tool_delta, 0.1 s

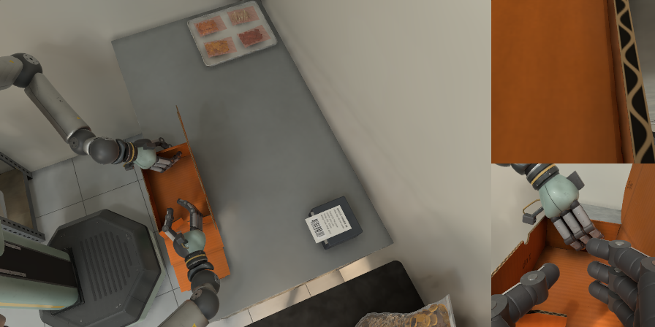R -200 1074 290, -40 11 91, 88 -24 41, 25, tips 0 -22 145, 23 21 146, 0 21 146, -23 21 146. L -235 1126 484, 68 70 24, -30 -4 95, 3, tips 0 16 144, 23 -7 143, 0 -5 146, -23 -4 145. Base. Camera 1929, 0 93 37, 100 0 0

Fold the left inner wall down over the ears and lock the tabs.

R496498500500501500501t500499499i500500500m500500500r500499500 L505501509492498506497t500473486i500507497m500518491r500520487 B500500500
